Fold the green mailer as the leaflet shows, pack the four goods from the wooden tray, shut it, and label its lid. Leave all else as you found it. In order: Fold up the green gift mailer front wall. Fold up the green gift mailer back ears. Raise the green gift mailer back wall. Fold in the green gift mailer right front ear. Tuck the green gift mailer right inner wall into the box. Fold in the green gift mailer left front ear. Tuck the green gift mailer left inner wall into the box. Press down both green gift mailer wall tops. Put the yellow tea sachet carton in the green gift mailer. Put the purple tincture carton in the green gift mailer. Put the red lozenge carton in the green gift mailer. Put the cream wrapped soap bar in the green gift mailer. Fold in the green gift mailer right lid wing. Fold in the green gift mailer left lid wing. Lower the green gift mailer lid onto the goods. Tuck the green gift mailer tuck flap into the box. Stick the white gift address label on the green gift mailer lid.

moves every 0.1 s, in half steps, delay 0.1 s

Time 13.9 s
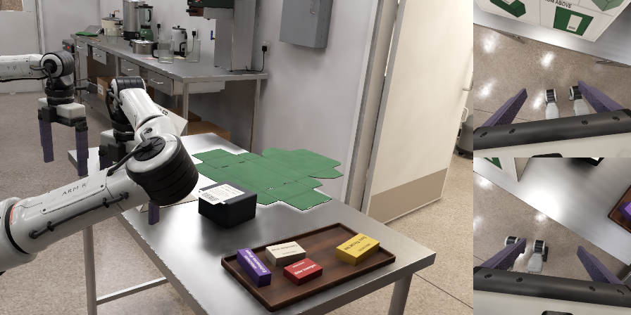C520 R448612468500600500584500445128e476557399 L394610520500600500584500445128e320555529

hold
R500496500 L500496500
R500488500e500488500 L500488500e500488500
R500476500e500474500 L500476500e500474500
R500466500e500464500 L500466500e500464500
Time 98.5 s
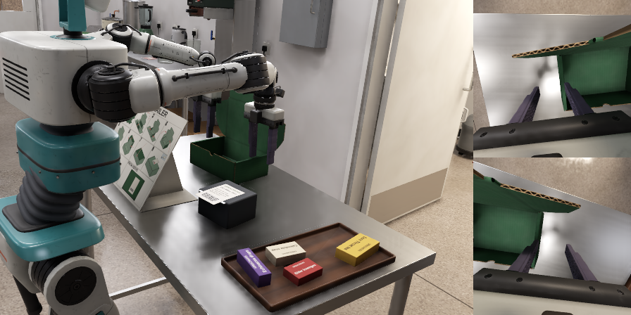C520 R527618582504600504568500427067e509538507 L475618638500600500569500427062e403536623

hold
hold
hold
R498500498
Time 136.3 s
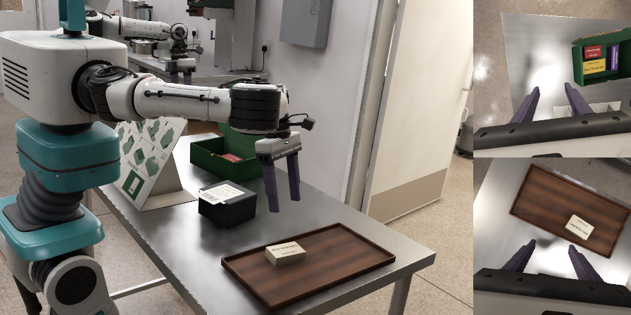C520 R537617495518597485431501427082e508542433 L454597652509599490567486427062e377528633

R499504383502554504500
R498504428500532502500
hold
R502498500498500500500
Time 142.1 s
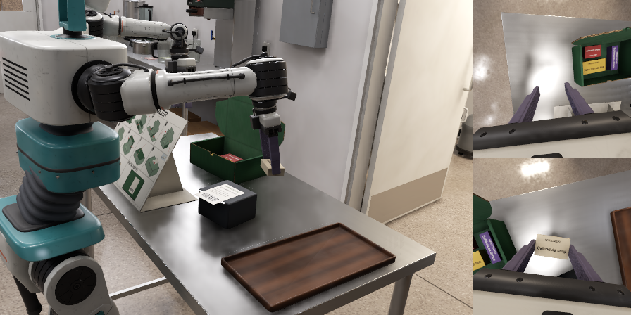C520 R533615557520598504522500402080e517536480 L454597652509599490567486427062e377527633

R450494610502458498500
R437496604500468500500
R428498595500476500500
R422500591502482500500
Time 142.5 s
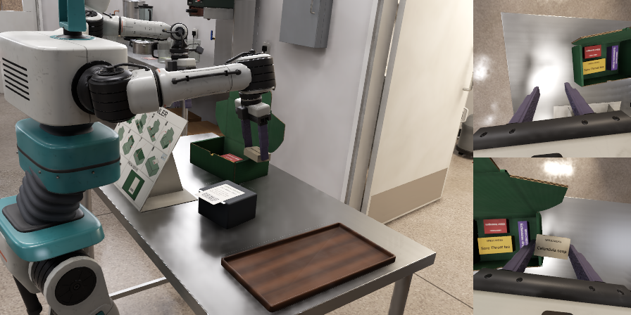C520 R520614583517598510554499416080e512537500 L454597652509599490567486427062e378528633

R419500588502484500500
R419498588502486500500
R421498585502486500500
R425500581502486500500
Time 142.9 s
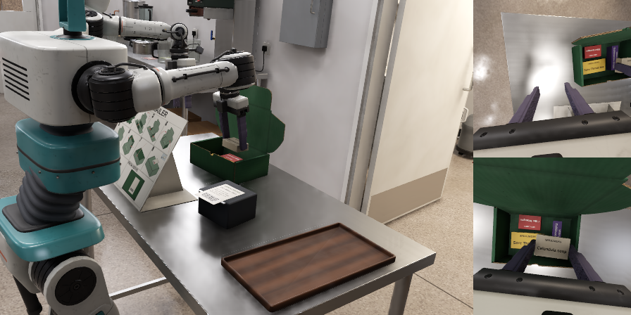C520 R505614601516598513563500422080e502539518 L454597652509599490567486427062e378528633

R444500559502490500500
R475498527
R496498504
hold
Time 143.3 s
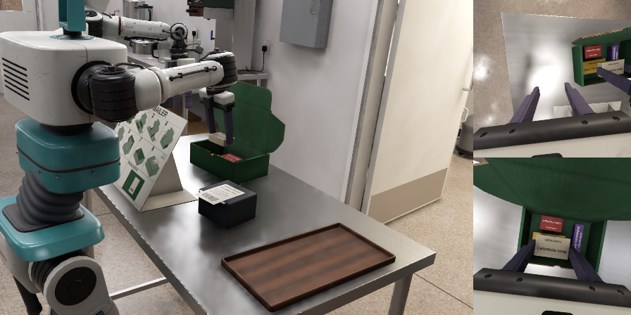C520 R493614613515598514568500427080e491541530 L454597652509599490567486427062e378528633

hold
hold
R500524500
R502550498
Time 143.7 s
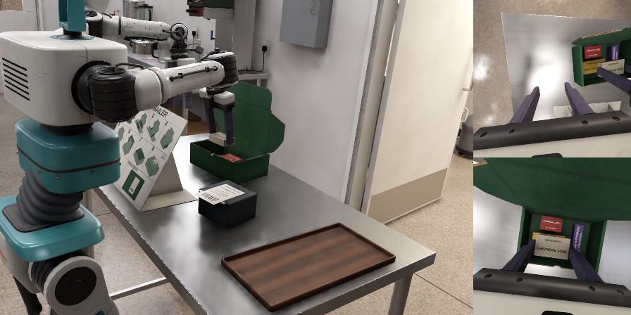C520 R493614613515598514568500427080e491541529 L454597652509599490567486427062e378528633

R500560498
R500554500
R500540500
R500524500
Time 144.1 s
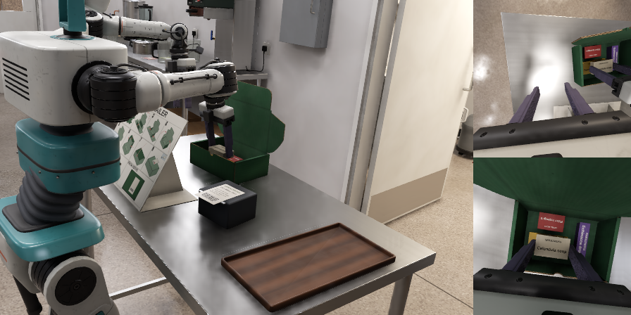C520 R493627613515598514568500427080e491547530 L454597652509599490567486427062e377528633

R498510500
hold
R500500500
hold
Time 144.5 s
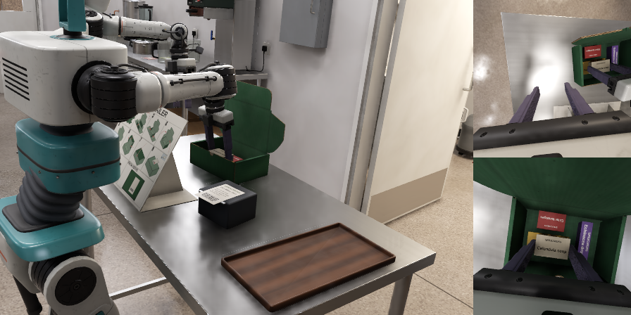C520 R493629613515598515568500427080e491549530 L454597652509599490567486427062e377528633

R500500500500500500508
hold
hold
hold
hold
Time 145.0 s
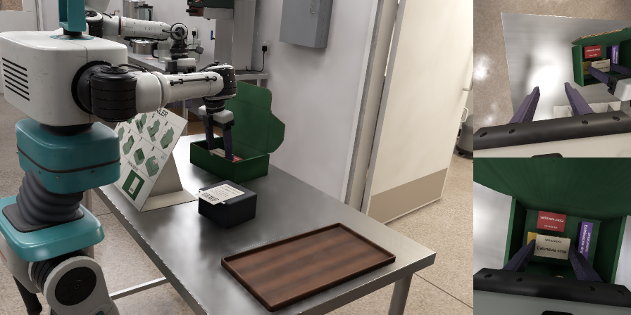C520 R493629613515598515568500427088e491549530 L454597652509599490567486427062e377528633

hold
R500492500
R502452500
R507414491
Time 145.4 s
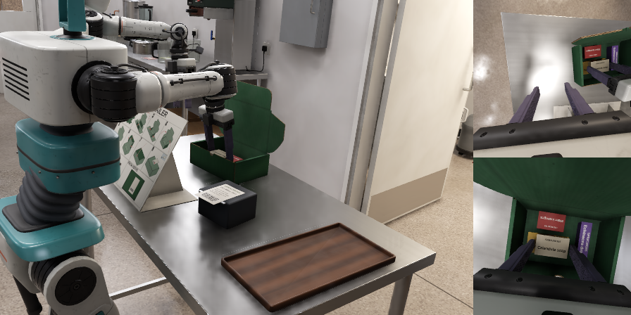C520 R493627613515598514568500427088e491548530 L454597652509599490567486427062e377528633

R528428463501500506500
R551466432501500512500
R565490414502498514500e574490411
R566500410502498514500e566496408 L506494497502500500500
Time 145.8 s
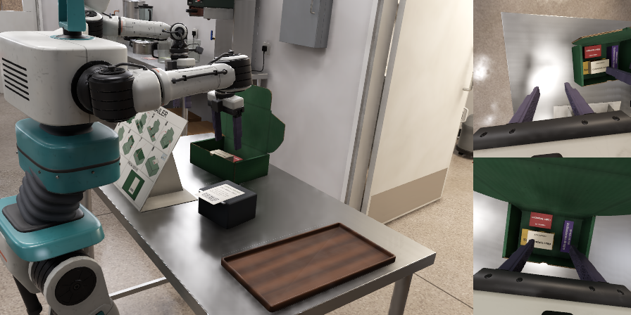C520 R501614603510598516568505427088e500541521 L454597652509599490567486427062e377528633

R564500410500498514500e554502409 L529466493507500495500
R563504414500500514500e544510408 L559436485515500490500
R556520423502500514500e534518424 L572420480519498488500
R545536439501500510500 L572420480519498488500
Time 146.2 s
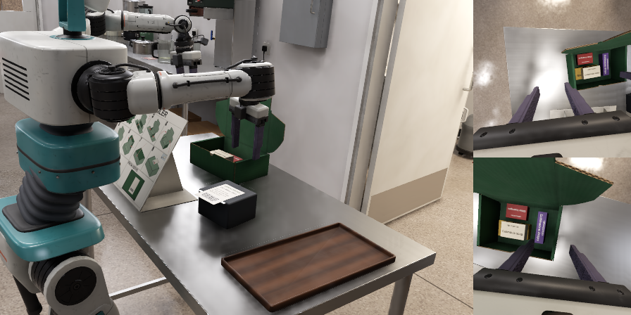C520 R513614586501599517568512428088e513541499 L461590650513599495567488427062e380524631

R526528467498500504500 L570420482519498488500
R507510491 L570420482519498488500e540458465
L572422480519498488500e546460461
R498500500500500500500 L574424476519500488500e547466456
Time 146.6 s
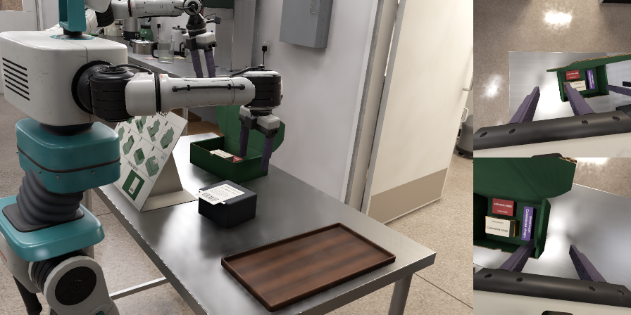C520 R519620577496598517567515428088e515544491 L479569645523597512567493426062e389515624

R500500500 L581436469519500486500e549472454
L587452464521498486500
L590474458521498488500
L587496452519500488500
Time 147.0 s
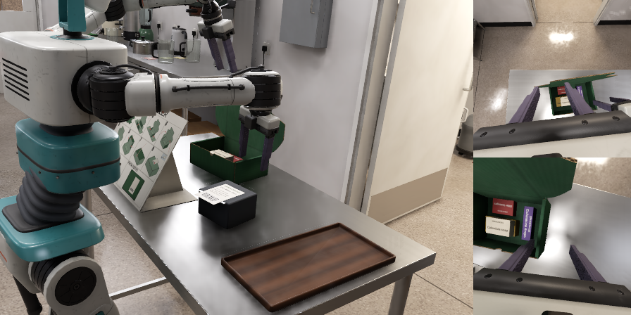C520 R519620577496598517567515428088e515544491 L497557638532591526567497426062e400509614

L572528458515500488500
L549548470511500491500
L524536485
hold
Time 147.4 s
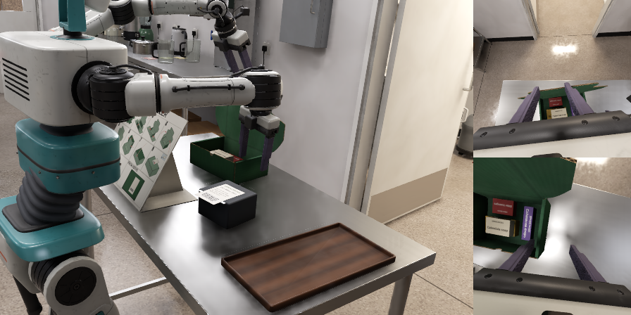C520 R519620577496598517567515428088e515544491 L510562630537586534567500426062e410510606

L500500500
hold
R500500500500500500474
R500502500
R498502500 L500502500
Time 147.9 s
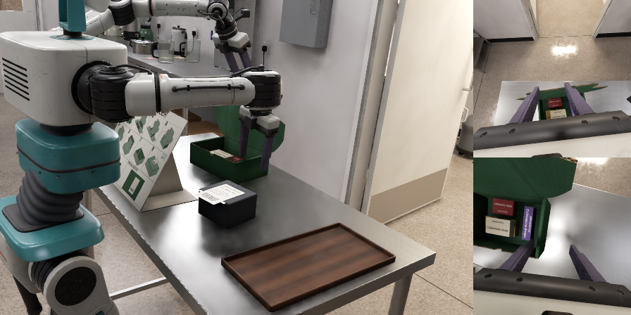C520 R519620577496598517567515428088e515544491 L511563629538586535567500426062e410511606

L500512502
L498520502
R500504500 L491516495
R500508500 L484510486
